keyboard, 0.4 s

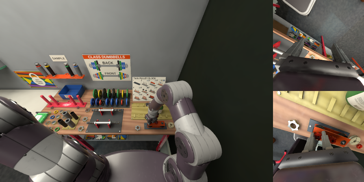R 115 709 356, -1 100 1, 86 0 51, 24. L -401 632 142, 1 100 0, -91 0 -42, 94. Base. Camera 1535, 0 70 71, 100 0 0

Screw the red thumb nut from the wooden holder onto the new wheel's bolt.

R> q1 x24
